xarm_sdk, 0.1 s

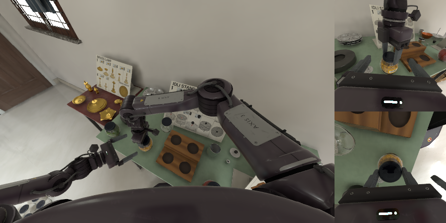R 404 118 881, 0 -1 -100, -96 28 0, 65. L 362 181 925, 54 -79 -27, -82 -57 0, 110. Base. Head -3 52. Camera 130 0 1482, 62 -3 -78, -5 -100 0
right.set_servo_cartesian([403.9, 117.5, 880.7, -179.9, -0.3, -106.3])
right.set_gripper_position(504)
left.set_servo_cartesian([361.9, 181.0, 925.2, 179.3, -74.1, -54.9])
left.set_gripper_position(850)
base.move(0.0, 0.0, 0.0)
head.move(-2.8, 51.5)

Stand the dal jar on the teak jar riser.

right.set_servo_cartesian([403.9, 117.6, 888.9, -179.8, -0.3, -106.4])
right.set_gripper_position(430)
left.set_servo_cartesian([361.7, 180.9, 924.8, 179.2, -74.1, -54.8])
